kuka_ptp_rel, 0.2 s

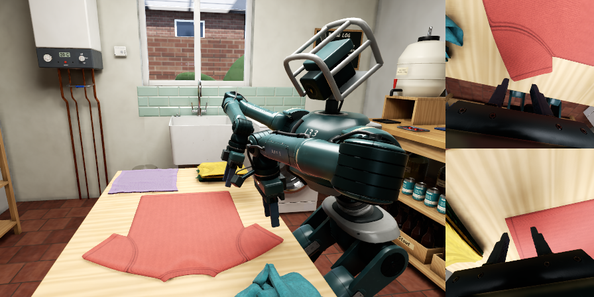R joints 114 40 -106 136 -93 77 -86, 344 -119 859, 26 1 -97, -3 100 1, 45. L joints 114 54 -105 137 113 -85 80, 268 175 869, -17 0 -99, 2 -100 0, 45. Torso joints 252. Base. Camera 491 795 1230, -13 -96 -26, -99 14 1

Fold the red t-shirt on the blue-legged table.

R: PTP_REL {A1 -1.82, A2 -0.32, A3 -1.51, A4 0.24, A5 -3.04, A6 -0.90, A7 1.06}
L: PTP_REL {A1 -1.10, A2 -0.21, A3 -2.80, A4 1.32, A5 -3.21, A6 2.53, A7 0.86}
SET_torso({t1 1.4})
